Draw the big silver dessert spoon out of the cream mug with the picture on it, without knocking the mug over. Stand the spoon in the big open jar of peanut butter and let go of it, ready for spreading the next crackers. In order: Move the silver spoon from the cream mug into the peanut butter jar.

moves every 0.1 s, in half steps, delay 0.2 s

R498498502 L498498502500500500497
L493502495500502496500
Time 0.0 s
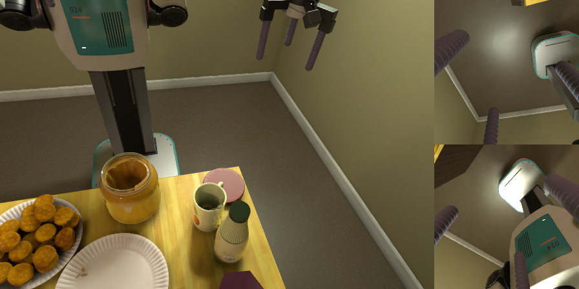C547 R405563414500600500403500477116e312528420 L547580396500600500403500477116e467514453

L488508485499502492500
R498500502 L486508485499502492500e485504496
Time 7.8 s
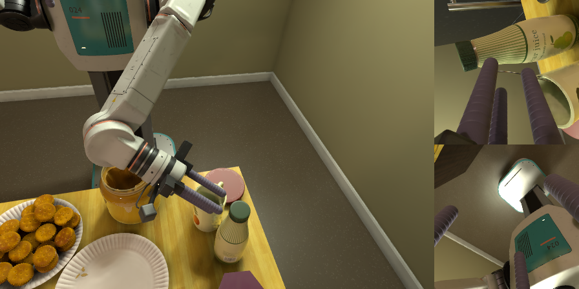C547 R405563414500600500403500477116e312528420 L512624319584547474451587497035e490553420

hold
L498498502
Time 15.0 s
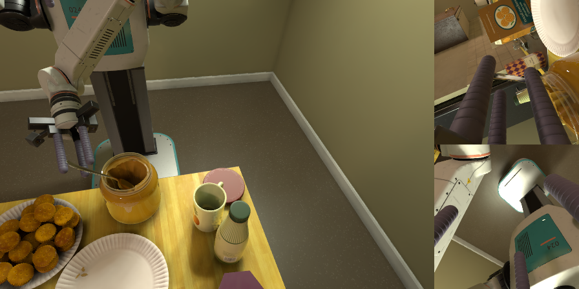C547 R405563414500600500403500477116e312528420 L438616333540520411503597523042e472534429

L486484538e507494505
L496494515e527518485
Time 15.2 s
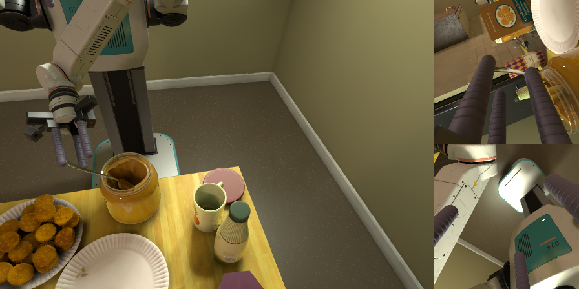C547 R405563414500600500403500477116e312528420 L436615338541520411502597523047e470533430

Le532526479
L504500500500500500532e532526480
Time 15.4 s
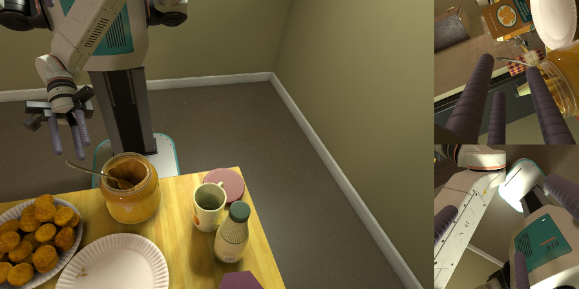C547 R405562414500600500403500477116e312528420 L434612343541520411503597523047e471531431

L496482517e522508496
L482458542e506480517
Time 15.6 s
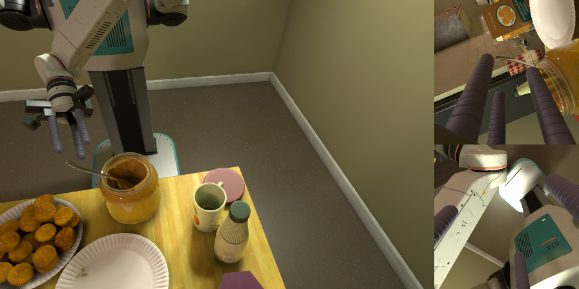C547 R405563414500600500403500477116e312528420 L434613343541520411502597523047e474534429

L482458542e504480518
L492478523e516506498
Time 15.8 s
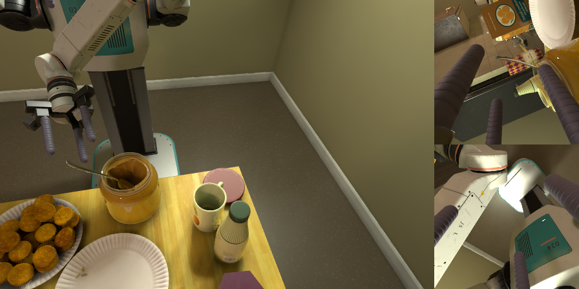C547 R405563413500600500403500477116e312528419 L434612343541520411502597523079e477535429

Le524524483
Le526530479
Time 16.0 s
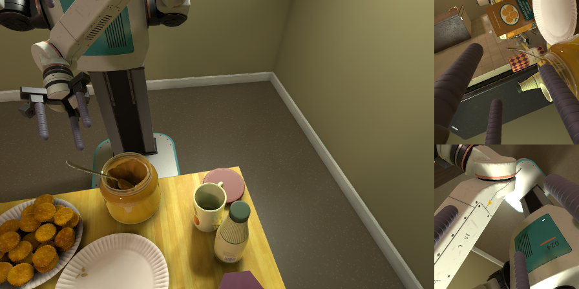C547 R405563414500600500403500477116e312528420 L431607348541520411503597523079e477532431

L502496502500500500526e524526483
L496480517e512504499
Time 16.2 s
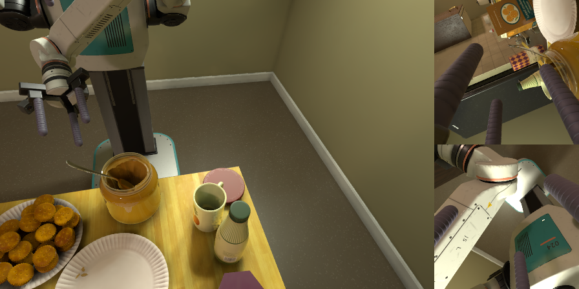C547 R405562414500600500403500477116e312528420 L431606349541520411503597523079e479534430

L489464529498500500500e503486510
L490472523e508498503
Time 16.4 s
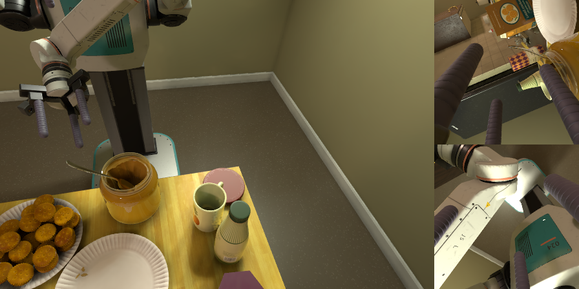C547 R405563413500600500403500477116e312528420 L431606348541521411502597524079e482537428

L497488510e519520488
Le522532482
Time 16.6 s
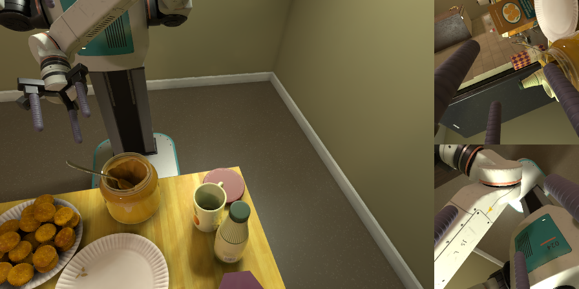C547 R405563413500600500403500477116e312528420 L430604350541520411503597523089e482535430

Le522532482
L502496504500500500511e517524486
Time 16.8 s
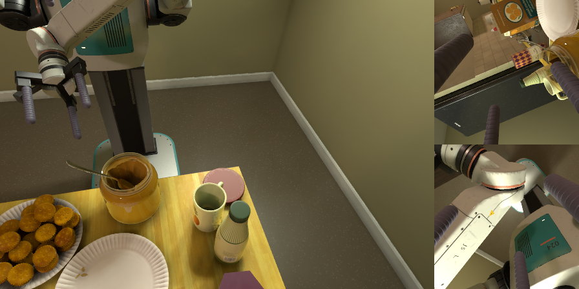C547 R405562415500600500403500477116e312528420 L429601353541520411502597523105e484536429

L497486512e508506495
L496484515
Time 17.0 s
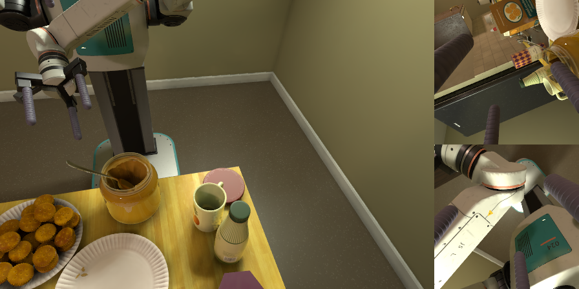C547 R405563414500600500403500477116e312528420 L430602352541520411502597523105e486540427

hold
hold
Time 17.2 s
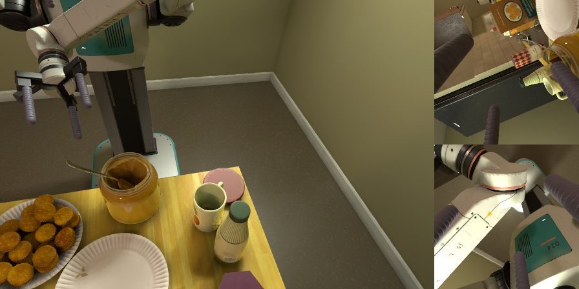C547 R405563414500600500403500477116e312528420 L430601352541521411502597524106e487540426

hold
hold
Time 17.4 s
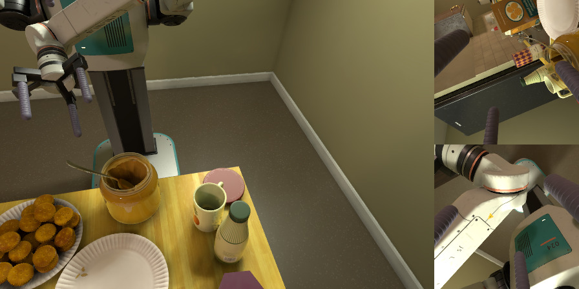C547 R405563414500600500403500477116e312527420 L429600354541520411502597523116e487539427

hold
hold
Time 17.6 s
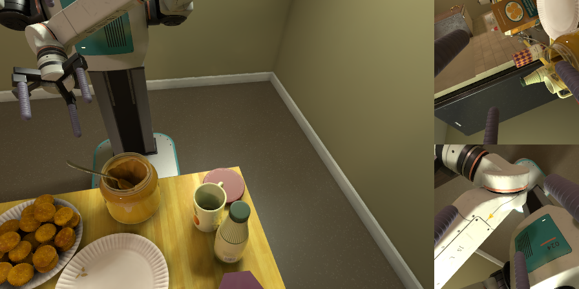C547 R405563414500600500403500477116e312528419 L429600353541520411502597523116e487539427

hold
hold
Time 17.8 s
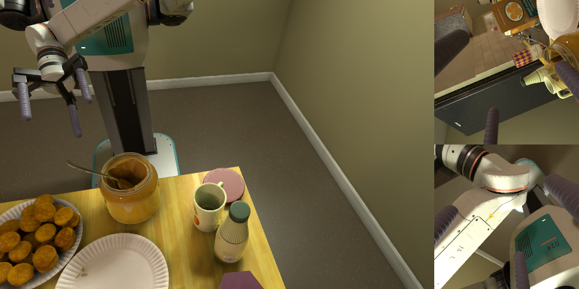C547 R405563414500600500403500477116e312528419 L429600353541520411502597523116e487539427

hold
hold
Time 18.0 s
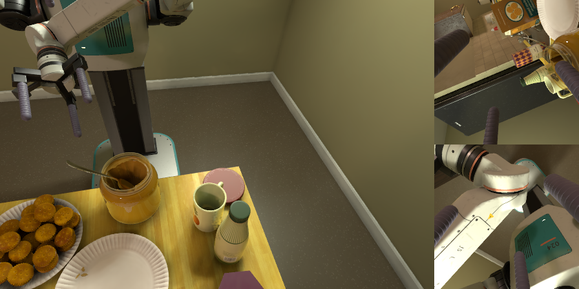C547 R405563414500600500403500477116e312528419 L429600353541520411502597523116e487539427

hold
hold
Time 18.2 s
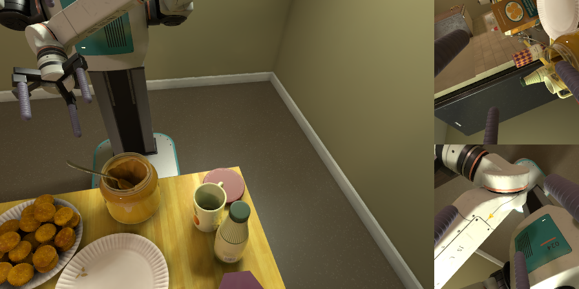C547 R405563414500600500403500477116e312528419 L429600353541520411502597523116e487539427

hold
hold
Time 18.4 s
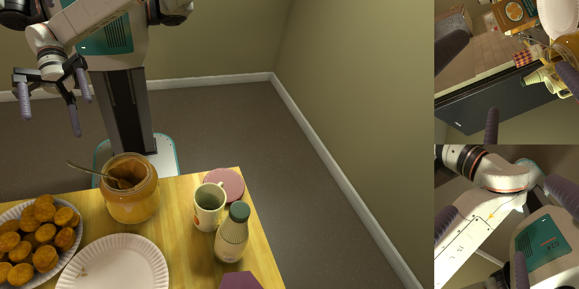C547 R405563414500600500403500477116e312528419 L429600353541520411502597523116e487539427

hold
hold
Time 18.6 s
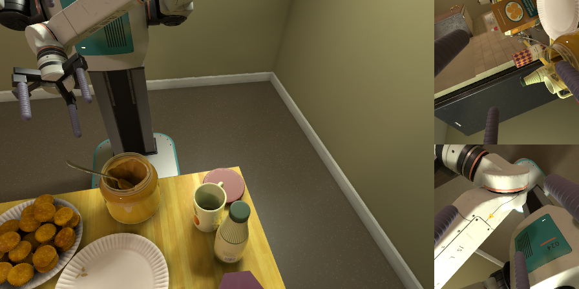C547 R405563414500600500403500477116e312528419 L429600353541520411502597523116e487539427

done
